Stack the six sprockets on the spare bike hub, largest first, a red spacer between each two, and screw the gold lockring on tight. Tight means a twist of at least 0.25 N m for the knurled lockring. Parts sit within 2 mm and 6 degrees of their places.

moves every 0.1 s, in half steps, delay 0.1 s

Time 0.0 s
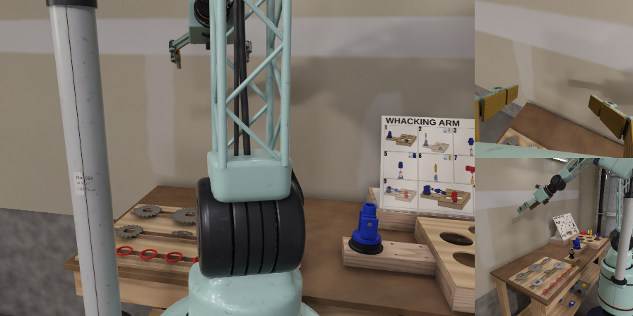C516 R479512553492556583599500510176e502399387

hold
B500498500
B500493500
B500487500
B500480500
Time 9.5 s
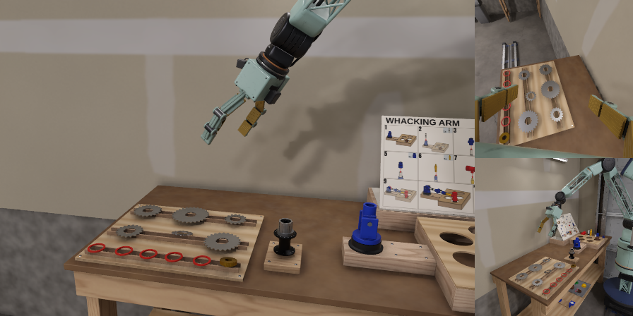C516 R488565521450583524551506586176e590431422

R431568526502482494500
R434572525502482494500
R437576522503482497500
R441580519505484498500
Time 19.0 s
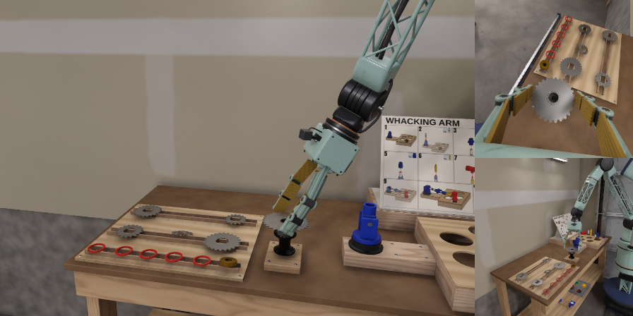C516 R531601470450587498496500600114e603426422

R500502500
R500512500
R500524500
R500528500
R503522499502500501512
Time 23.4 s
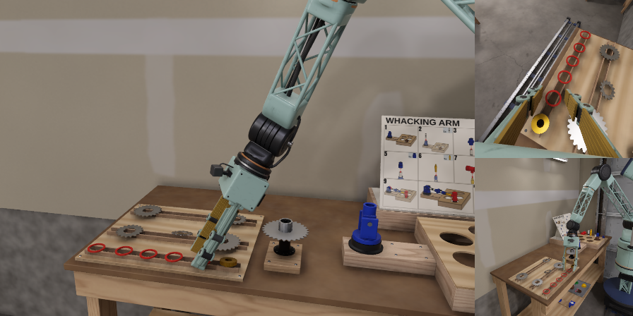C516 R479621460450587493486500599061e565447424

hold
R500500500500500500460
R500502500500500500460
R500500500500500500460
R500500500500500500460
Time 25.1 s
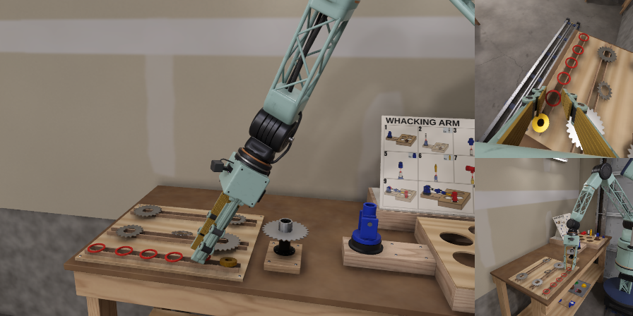C516 R480615460450586493487500599042e569443421

R536426506500508500500
R556426512499510497500
R575438517499510497500
R587452515499510497500
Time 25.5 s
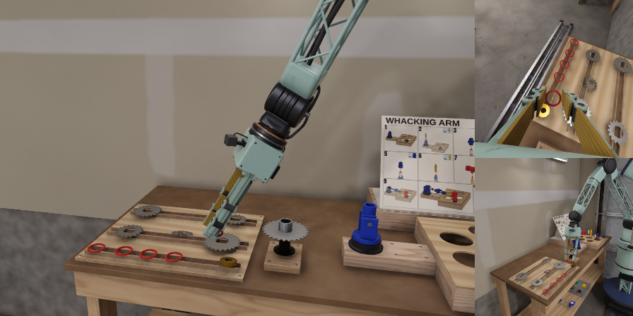C516 R491599462450586498494499600042e582431415

R592464518498510499500
R596472519499510497500
R598480520499510497500
R597486517497512497500
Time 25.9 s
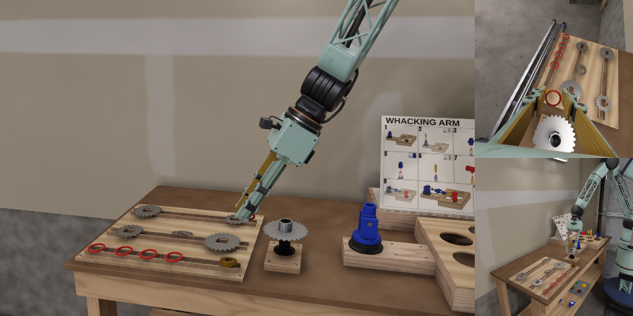C516 R511592467449586502502499600042e597423412

R590498517497512497500
R580508515500510496500
R562522512500508496500
R542532508500506496500
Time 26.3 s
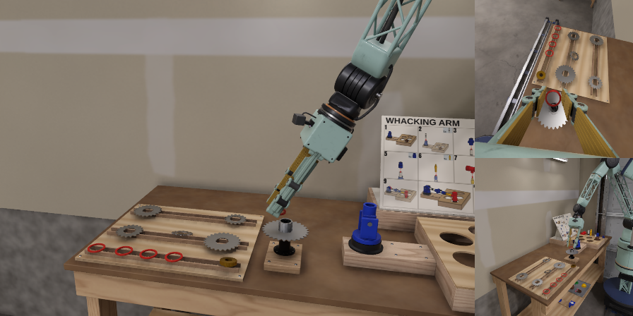C516 R528592470449586505510500599042e606420413

R520534504499504497500
R508526501
R502516501
R500508500501500498500
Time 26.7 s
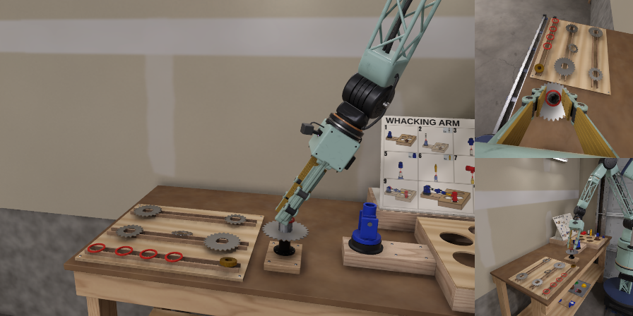C516 R531598471450586505512501599042e604422417

R499504497
hold
R500502500
R502500501
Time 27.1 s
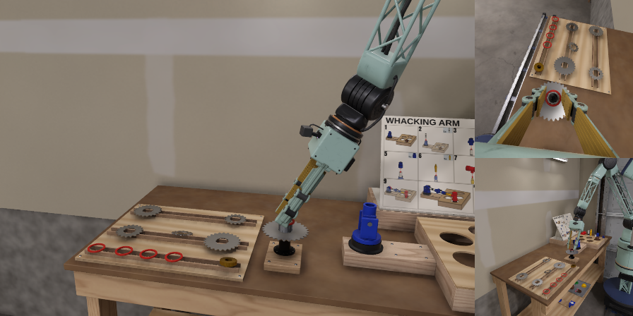C516 R531599470450587506512500599042e604422417

R502502501
R500502500
hold
hold
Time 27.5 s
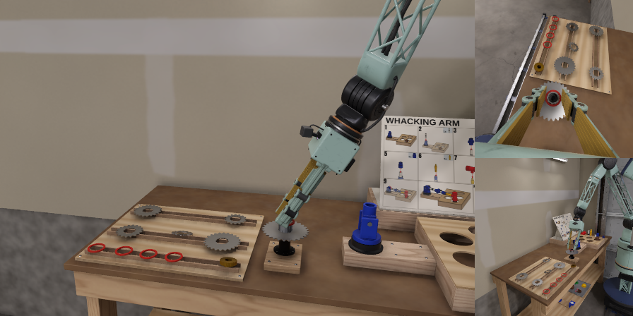C516 R531599471450587506512500599042e604423417

hold
R500510500
R500520500
R501524498
R500518500500500500513
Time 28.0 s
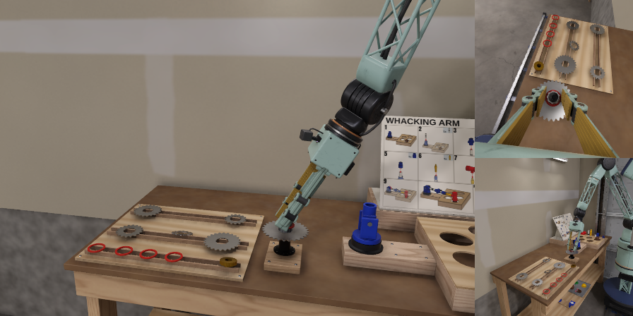C516 R531602470450587506512500599042e602425419

R500508500
hold
hold
R500502500
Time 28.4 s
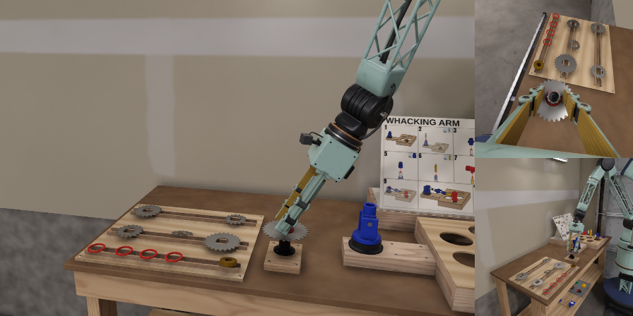C516 R531603470450587506512500599056e602425420

hold
hold
hold
R500482500
R496462500500500500540
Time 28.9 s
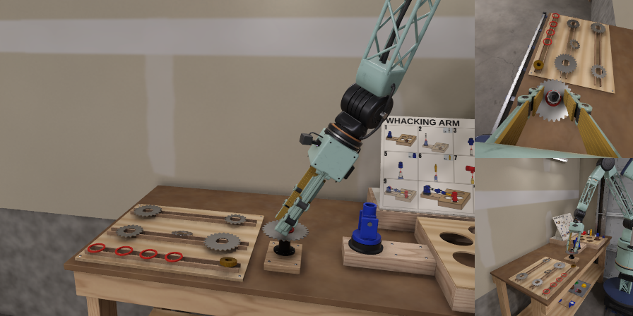C516 R531602470450587506512500599056e603424419

R477442508500500500540
R452440517500498500540
R425460526500496500540
R404488535500496500540
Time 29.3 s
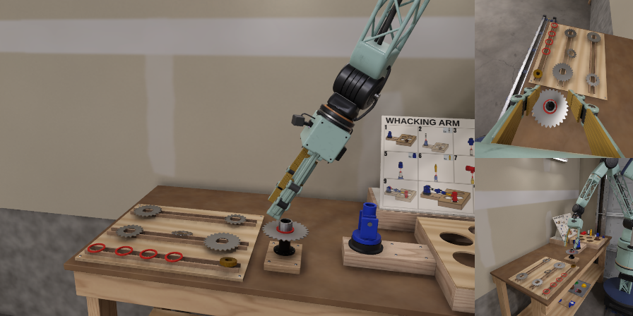C516 R522591474450587505511500599090e602421413

R394508539500496500500
R395510537501496503500
R400522535
R409542533502496505500
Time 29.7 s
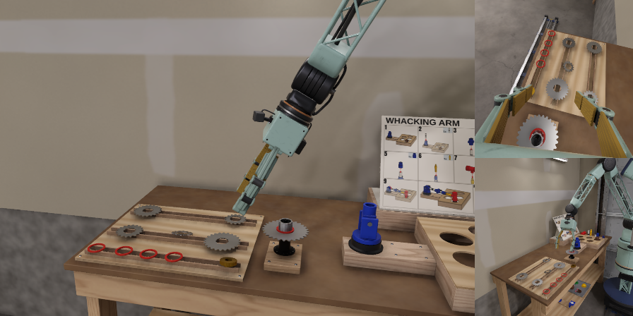C516 R500594482452588503508501600116e589430420

R437566522
R467578513
R486574503502500505500
R496560500
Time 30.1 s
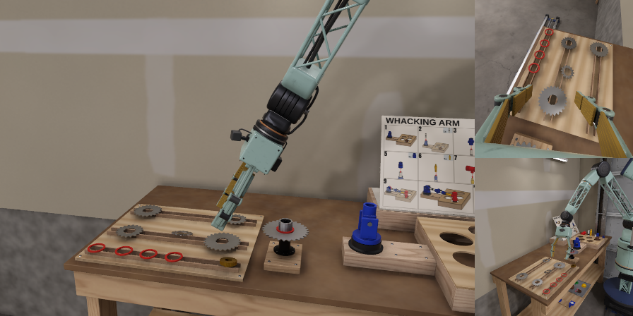C516 R490609485451587502505501600116e578441429

R502542501
R502526501
R500512500
hold
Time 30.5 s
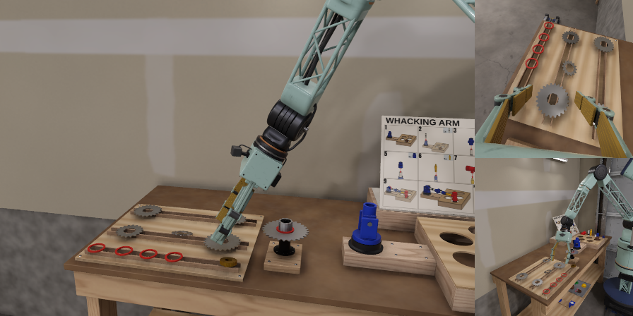C516 R490615485450587502505500600116e576445432

hold
hold
R500514500
R500528500500502500500
R499532502
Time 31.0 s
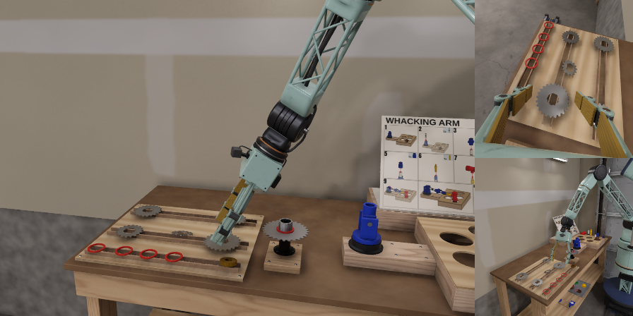C516 R490617485450587503506500600116e575447433

R500522500
R500510500
hold
R500500500
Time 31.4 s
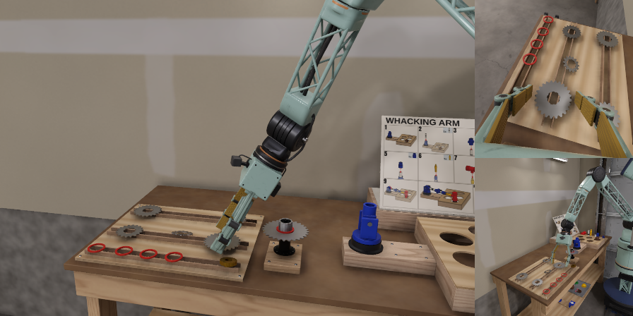C516 R490622485450587503506500600116e573449434

R500500500500500500460
R500500500500500500460
R500500500500500500460
hold
R500500500500500500460
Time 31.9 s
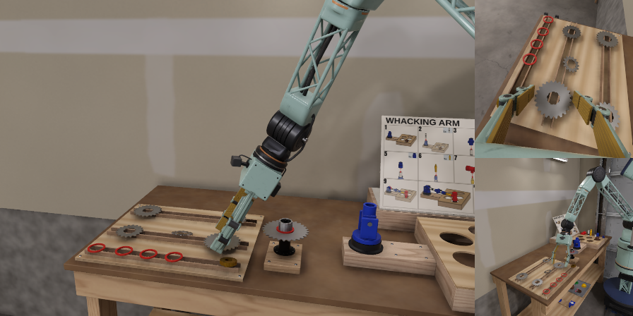C516 R490622485450587503506500600098e574449434

R500500500500500500490
R500500500500500500490
R500500500500500500490
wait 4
R500488500
R500470500
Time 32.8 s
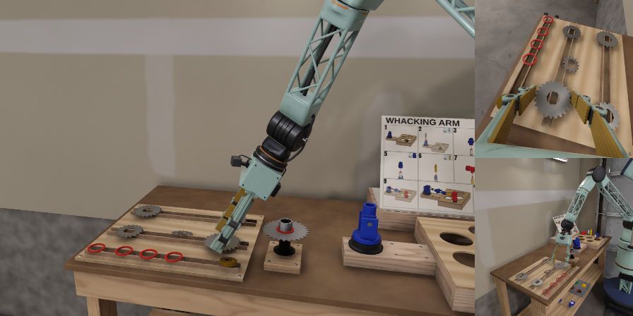C516 R490621485450586503506500600098e574448434

R503442499
R507422499500498500500
R520408493501496498500
R536406486498494499500
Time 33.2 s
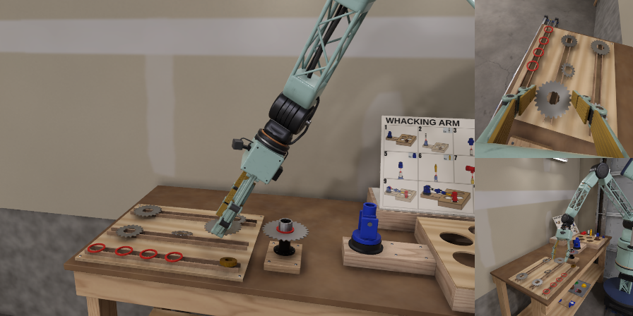C516 R492605484450587503505499600098e581438427

R561422477498494499500
R583450471
R596474465498496499500
R601486463496494499500
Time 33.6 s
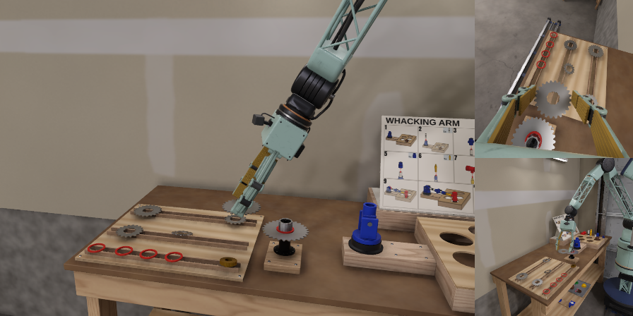C516 R509593478449586503503498600098e595427418

R598498466496494499500
R589508467497494497500
R571520473497494497500
R551528480
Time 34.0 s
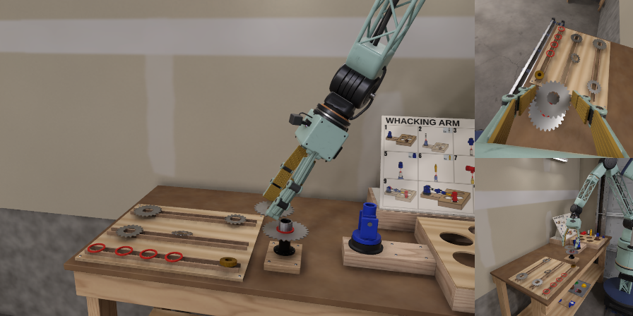C516 R527593472448586501499499600098e605422416

R529532488
R511526494
R503518499
R501510498499498497500
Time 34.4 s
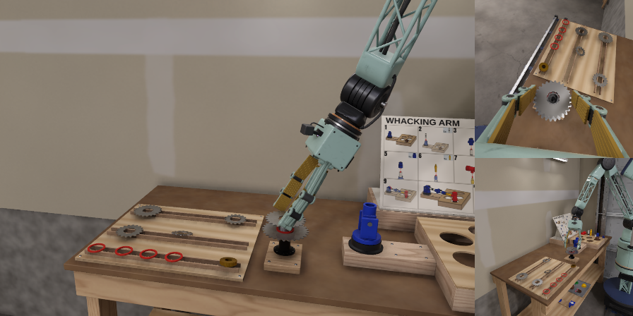C516 R531599470450586499498500600098e605424420

hold
hold
R502502501
R501504503
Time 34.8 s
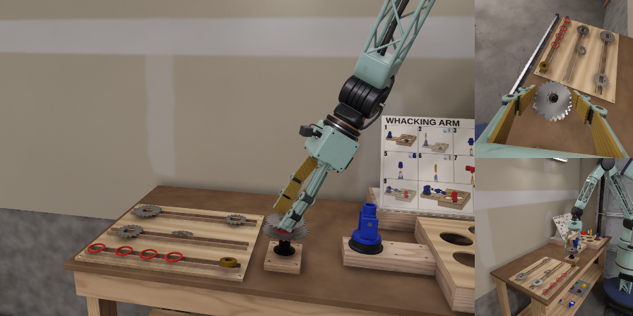C516 R531599470450587499498500600098e604424420

R499504502
R498506499
hold
hold
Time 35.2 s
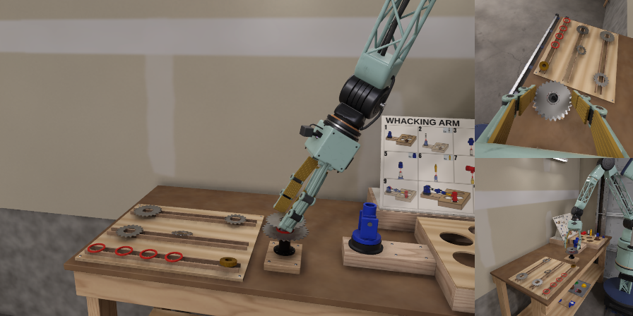C516 R531599470450586499498500600098e604424420

R498502499
R498500499
hold
hold
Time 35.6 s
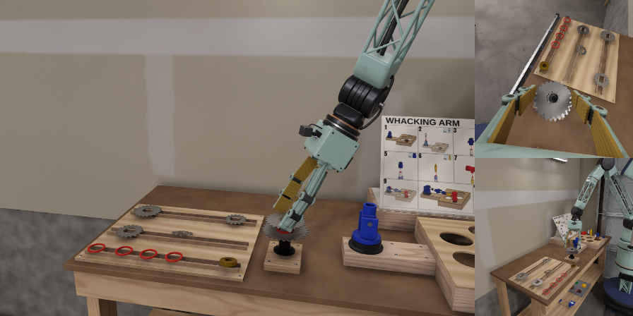C516 R531599470450587499498500600098e604424420

R500502500
R502502501
R499502502
hold
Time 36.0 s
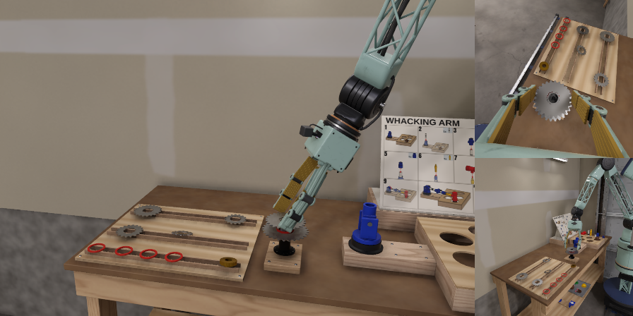C516 R531599470450587499498500600098e604424420

R498504499
R501502498
R500502500
hold
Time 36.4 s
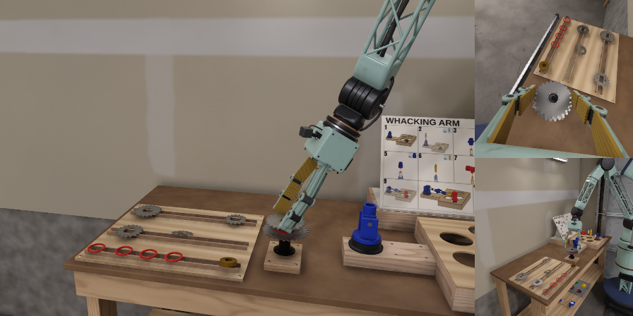C516 R531600470450587498498500600098e604425421

hold
hold
R500508500
R501518498
R500522500
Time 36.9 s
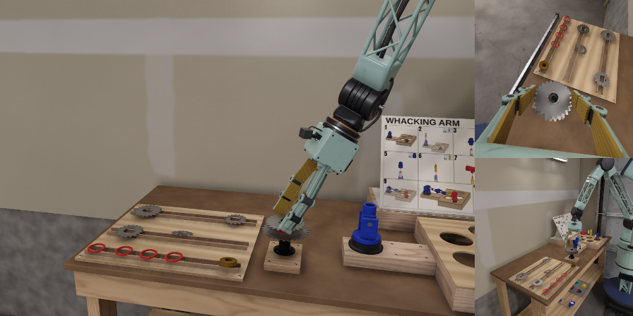C516 R531602471450587499498500600098e603426422

R501518498500500500512
R500510500
hold
R502500501
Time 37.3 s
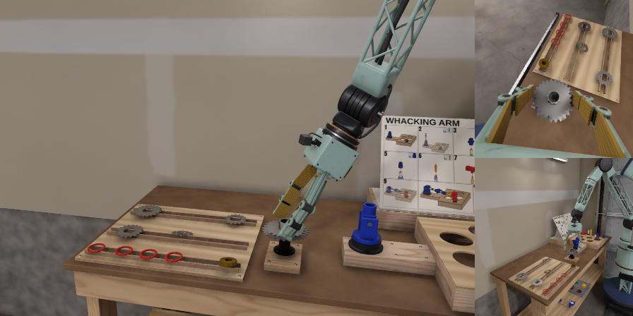C516 R531604470450587498498500600110e602427424

hold
hold
hold
R498482499
R496462499500500500460
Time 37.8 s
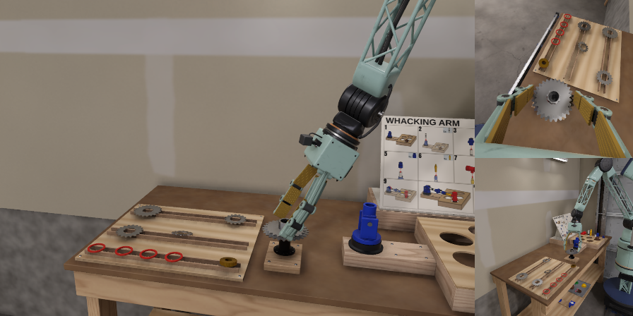C516 R531603471450587499498500600110e603426423

R482442497500500500460
R458438496500498500460
R427456494500496500460
R403484494500494500469
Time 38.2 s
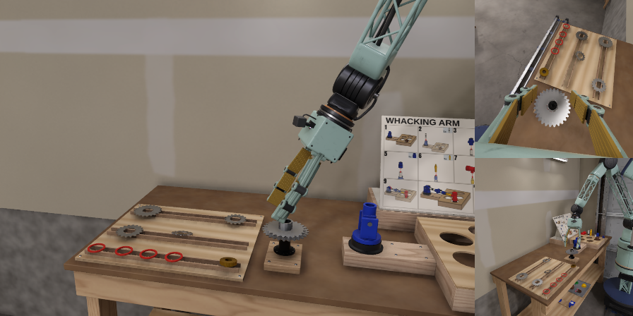C516 R522591469450587498497500600077e603422414

R391504493500494500500
R390508488501494503500
R392512489500496504500
R392514491500496504500
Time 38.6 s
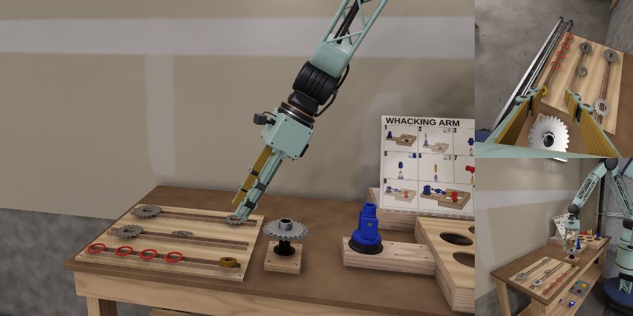C516 R499593467452588496492501600060e589427415

R391516493500496504500
R390518490500494504500
R394524490
R399532490502496505500
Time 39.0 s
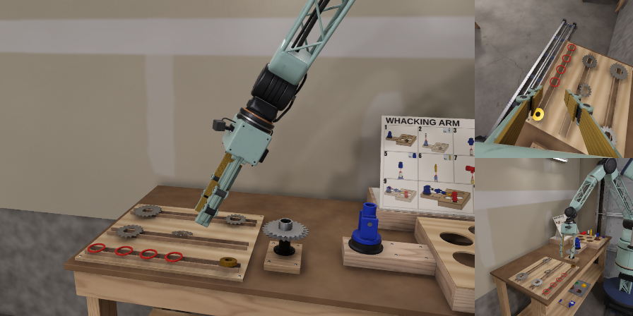C516 R476597465452588493488501599060e574436416

R415548492502496505500
R435558496
R464560498
R487554499
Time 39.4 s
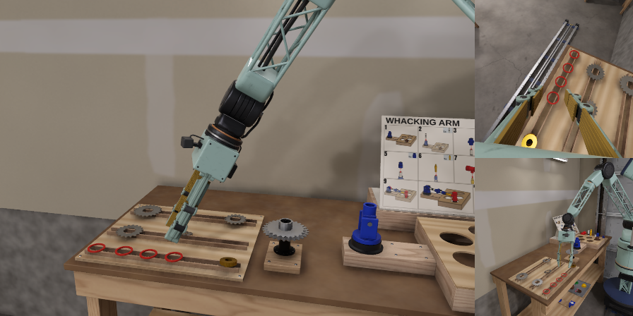C516 R461608464452588493486501599060e562446419

R500540500500500504500
R502526501
R502512501
hold
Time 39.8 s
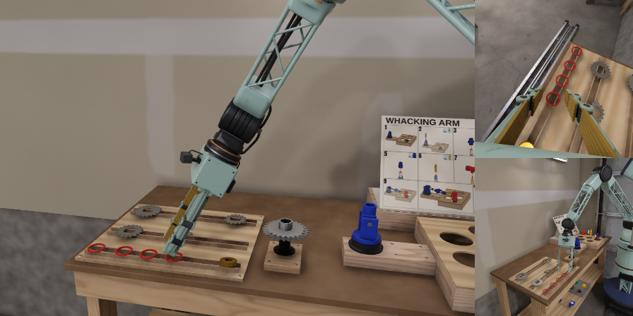C516 R461615464451587493486500599060e560450422

hold
R499514502
R499528502
R499530502
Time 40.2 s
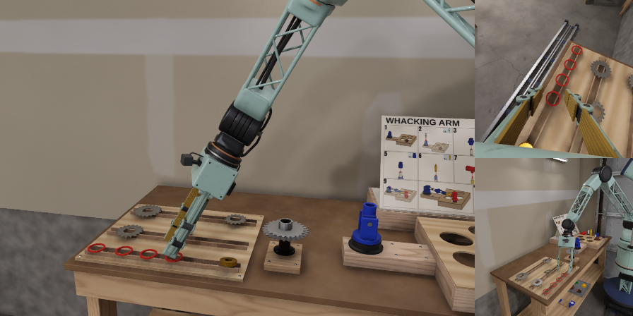C516 R461618464451587493486500599060e558451423

R500522500
R500512500
R500506500
hold
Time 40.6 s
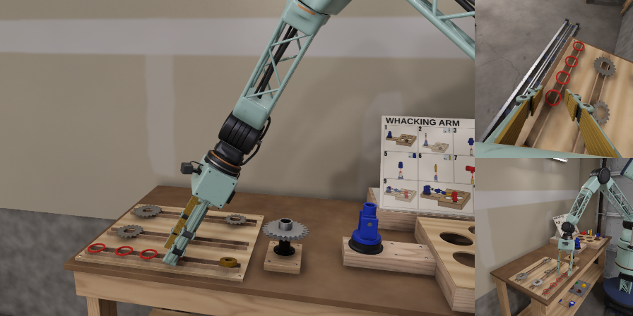C516 R461621464451587493486500599060e557453424

R500500500500500500460
R500500500500500500460
R500500500500500500460
R500500500500500500460
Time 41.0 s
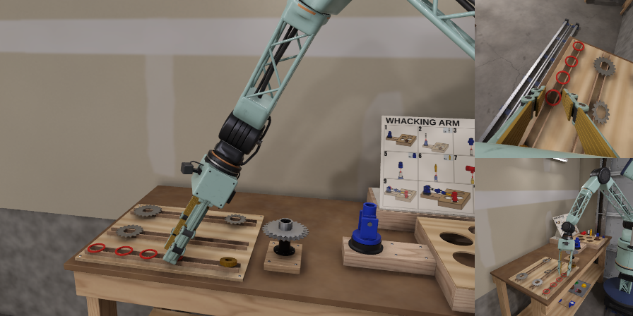C516 R461621464451587493486500599043e557453424

R500500500500500500490
R500500500500500500490
R500500500500500500490
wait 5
R500488500
R504474500
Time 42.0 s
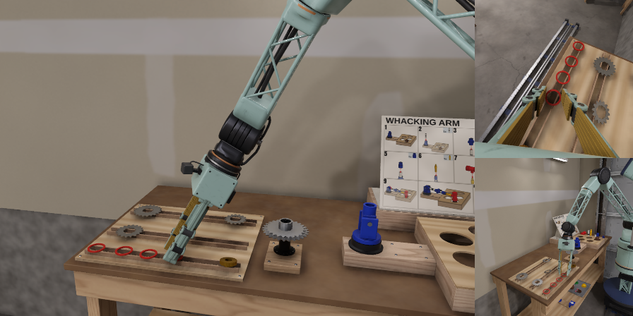C516 R461620464450587493486500599042e558453424

R521454502500502500500
R538444502500504500500
R561440503500506500500
R579444508499508497500
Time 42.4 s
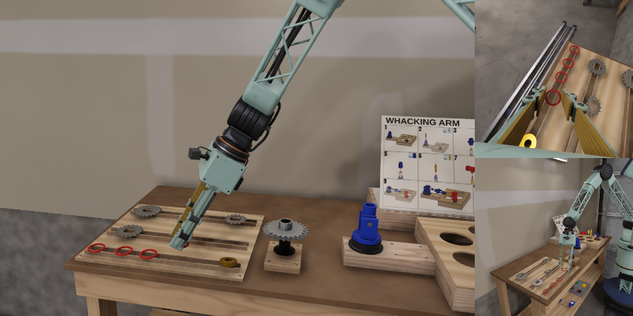C516 R469609465449586495489499599042e566443420

R591452509499510497500
R594458507497508497500
R596466508497508497500
R598468509497508497500
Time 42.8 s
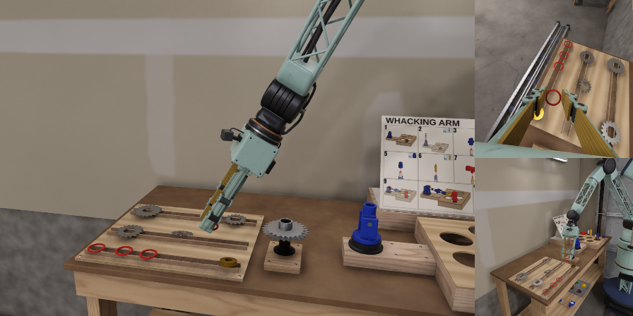C516 R489599467449586499497500600042e582432416

R598470507499510497500
R600474508500510496500
R602480509500508496500
R600486510497508497500
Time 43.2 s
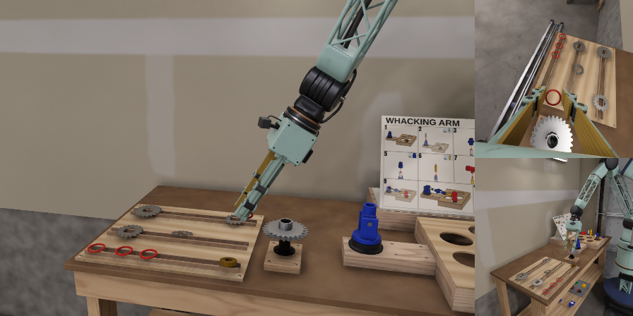C516 R511592469449586503504499600042e596423413

R593496509497510497500
R583506507498510495500
R565520504500508496500
R546532503500506496500
